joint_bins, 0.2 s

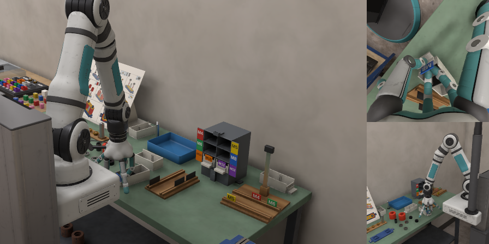R joints -26 21 139 -2 20 38, 373 149 29, 2 -1 -100, 98 -18 2, 11, tips 0 -15 147, 113 -36 129, 6 11 146, -7 11 146, -110 -35 132. Torso joints 711. Base. Camera -561 -976 852, 69 62 -38, 68 -73 4

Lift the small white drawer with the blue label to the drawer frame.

128 130 126 128 130 127 21 128 128 128 128 128 128 128 128 128 128 128 128 128 128 128 128 128 128 128
